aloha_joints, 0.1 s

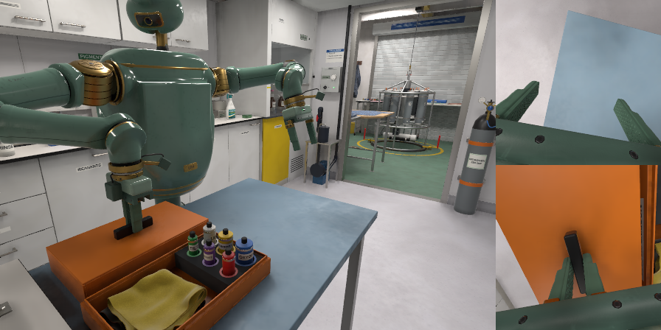R joints 70 76 -88 136 99 -95 1, 300 -305 77, -1 0 -100, 100 -1 -1, 16. L joints 109 52 -106 121 102 -89 97, 465 220 200, 34 0 -94, -1 -100 0, 110. Torso joints 390. Base. Camera 853 -594 391, -58 76 -29, 79 61 0
[1.899, 0.915, -1.844, 2.116, 1.785, -1.552, 1.686, 1.00, 1.223, 1.334, -1.529, 2.372, 1.736, -1.663, 0.010, 0.14, 0.390, 0.000, 0.000, 0.000]

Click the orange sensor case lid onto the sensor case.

[1.899, 0.916, -1.844, 2.117, 1.785, -1.552, 1.686, 1.00, 1.251, 1.342, -1.515, 2.387, 1.786, -1.697, 0.025, 0.00, 0.390, 0.000, 0.000, 0.000]
